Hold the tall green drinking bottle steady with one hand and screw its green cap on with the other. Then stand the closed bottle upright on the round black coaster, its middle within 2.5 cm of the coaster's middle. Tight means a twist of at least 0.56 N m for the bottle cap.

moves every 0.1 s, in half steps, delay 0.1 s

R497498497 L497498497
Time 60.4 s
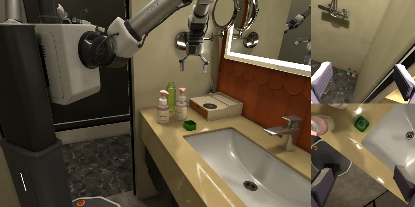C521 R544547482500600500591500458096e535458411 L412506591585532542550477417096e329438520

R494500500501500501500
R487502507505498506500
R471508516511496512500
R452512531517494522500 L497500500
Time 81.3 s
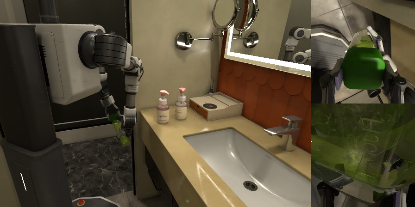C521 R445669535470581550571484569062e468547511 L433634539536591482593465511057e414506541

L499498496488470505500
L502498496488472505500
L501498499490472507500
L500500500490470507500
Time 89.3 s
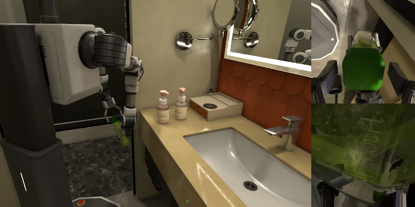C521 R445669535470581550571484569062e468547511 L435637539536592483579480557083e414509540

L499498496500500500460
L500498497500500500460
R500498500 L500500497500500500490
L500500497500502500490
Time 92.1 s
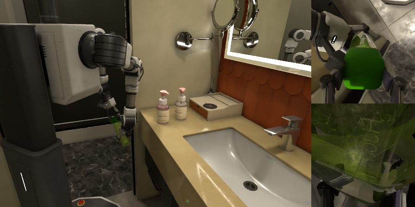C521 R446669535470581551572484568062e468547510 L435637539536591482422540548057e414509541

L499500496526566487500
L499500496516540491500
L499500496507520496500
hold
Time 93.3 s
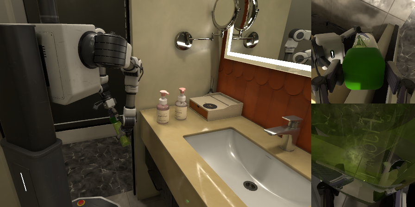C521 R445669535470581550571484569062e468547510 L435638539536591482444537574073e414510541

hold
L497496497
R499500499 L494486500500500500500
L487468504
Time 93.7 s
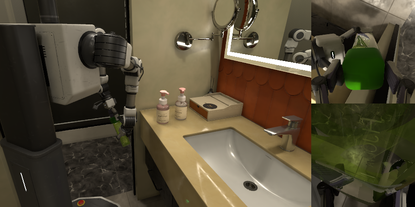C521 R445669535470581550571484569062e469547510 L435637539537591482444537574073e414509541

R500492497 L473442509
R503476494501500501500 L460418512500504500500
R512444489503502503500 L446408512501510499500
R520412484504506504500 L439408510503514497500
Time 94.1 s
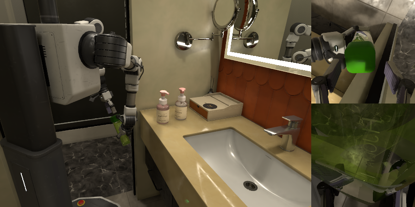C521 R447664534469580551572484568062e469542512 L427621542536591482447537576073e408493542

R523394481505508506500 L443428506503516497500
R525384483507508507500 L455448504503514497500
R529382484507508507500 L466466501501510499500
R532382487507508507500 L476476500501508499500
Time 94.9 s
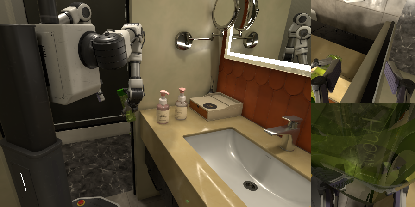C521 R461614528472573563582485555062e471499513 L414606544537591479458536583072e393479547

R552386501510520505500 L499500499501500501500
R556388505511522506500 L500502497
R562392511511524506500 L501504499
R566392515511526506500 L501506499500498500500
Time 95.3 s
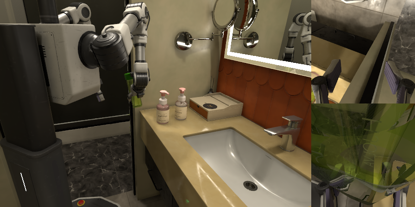C521 R473590529480567571590485540062e479477505 L414607544536591480458536583072e394479547

R571398521510528507500 L501508499499496501500
R577402524510528507500 L503508500499496501500
R585408530510528505500 L504510499
R592416532510526505500 L506510497500496500500
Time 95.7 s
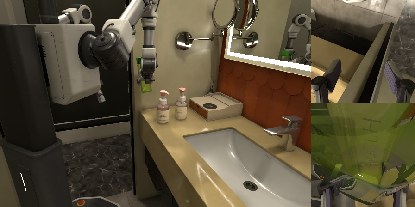C521 R489570535491561579597488520062e492458488 L414609544536591480456536582072e394481547

R598428530508526506500 L506510497
R605438528510526505500 L507510499499496501500
R612450525510524505500 L507512499499496501500
R619462521510522505500 L507512499500496500500
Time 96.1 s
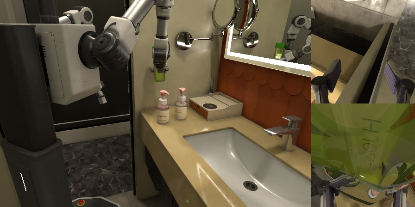C521 R511557541502556583600492503062e510452470 L416612545536591480453537580072e396484548

R625474515510522505500 L507512499501496501500
R624490508507522505500 L507512499500494503500
R622510502506522503500 L506514497499494501500
R620526498506522503500 L504514499
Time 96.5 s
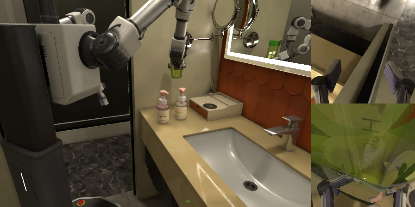C521 R538555543512551585599496488062e528460456 L418615545536591481449536578072e399487547

R614542493503520503500 L504512499500496500500
R611556488500520503500 L504510499500496500500
R604566480497522503500 L504510499500496500500
R596572477496520501500 L504512499500496500500
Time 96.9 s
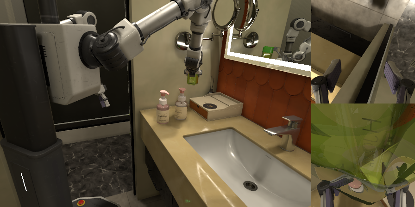C521 R559565542521550584597500476062e537470453 L419617545536591481448537577073e400489547

R592578476496520501500 L504512499499496501500
R587580474496520501500 L503510500499496501500
R577570475496518501500 L503508500
R559556478497514500500 L501506499500498500500
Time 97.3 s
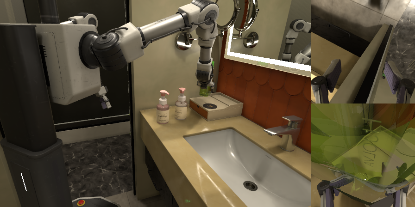C521 R580583537531553579593501463062e544487456 L421620545536592482445537575073e402492547

R537534485497510500500 L500504497
R517516489499506499500
R504504496
R499500499499502499500
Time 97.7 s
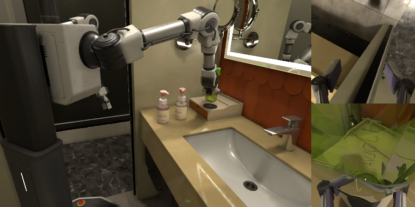C521 R586588535535554577591501458062e545491458 L422621545536592482444537575073e402492547

hold
R497496497
hold
hold
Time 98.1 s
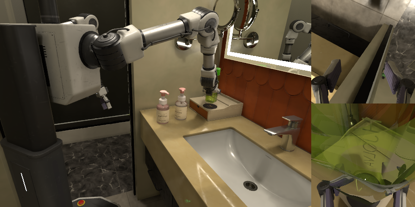C521 R586589535535554576591500458062e545491458 L421621545536592482444537575073e402492547

hold
R494496500 L496500498
hold
L496498498
hold
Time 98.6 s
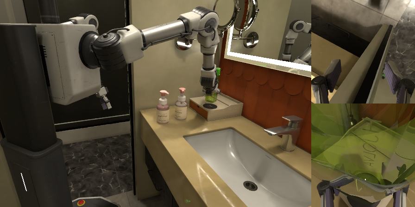C521 R586589535535554576591500458062e545491458 L421621545536592482444537575073e402492547

hold
hold
R496508498
R496520498
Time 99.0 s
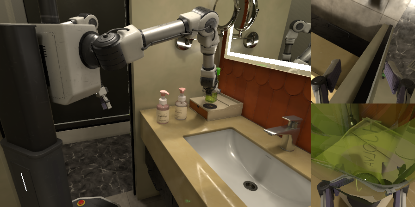C521 R586589535535554576591500458062e545492459 L421620545536592482444537575073e402492547

R496526498
R497528497
R497520497
R497510497
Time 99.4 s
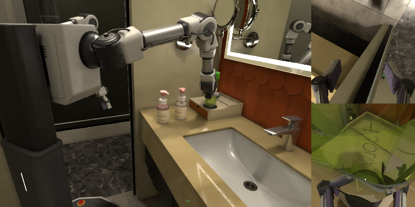C521 R586595535535554576591500458062e545495461 L421620545536592482444537575072e402492547

R496502498
hold
hold
hold
R497500497500500500523
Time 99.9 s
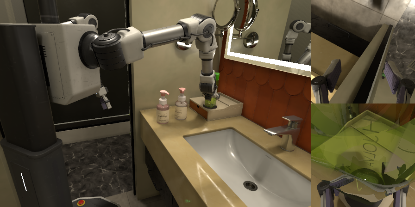C521 R585596535536554576591500458062e544497462 L421620545536592482444537575072e402492547

hold
R497498500
hold
R495492494
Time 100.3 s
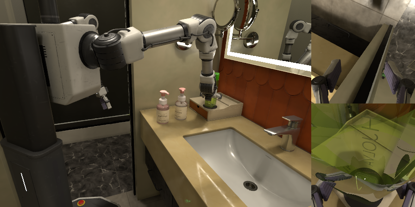C521 R586596535536554576591500458085e544497463 L421620545536592482444537575073e402492547

R492486486
R486478470
R478466452
R473454441
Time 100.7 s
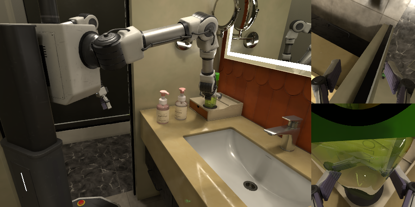C521 R584593530536554576591500458085e547493454 L421621545536592482444537575072e402492547

R471444442
R475446452
R480456464
R485472478
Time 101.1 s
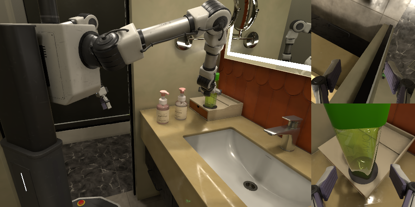C521 R579583519536554576591500458085e551487433 L421620545536591482444537575073e402492547

R492486491
hold
hold
hold
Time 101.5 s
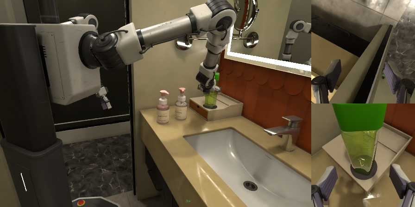C521 R578581518536554576591500458085e551487430 L421621545536592482444537575072e402492547

hold
R497496497
R497496497
hold
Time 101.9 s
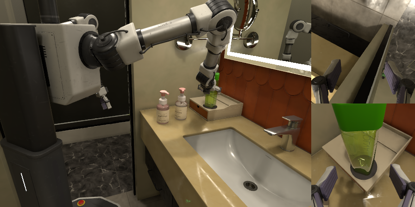C521 R578581518536554576591500458085e551487430 L421620545536592482444537575073e402492547

R497496497
hold
hold
hold
hold
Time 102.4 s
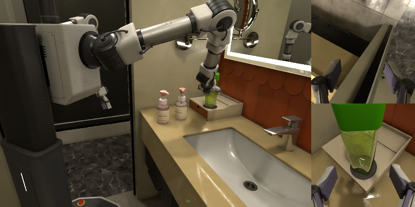C521 R578581517535554576591500458085e551487429 L421620545536592482444537575073e402492547

hold
hold
hold
hold
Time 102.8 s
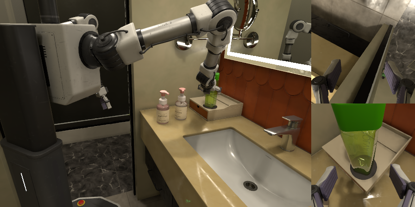C521 R578581517536554576591500458085e551487429 L421620545536592482444537575073e402492547

hold
hold
hold
hold
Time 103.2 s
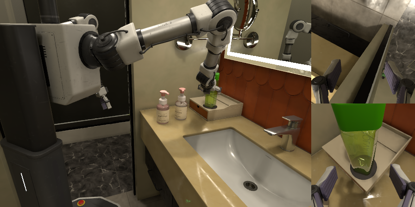C521 R578581517536554576591500458085e551487429 L421620545536592482444537575073e402492547

done
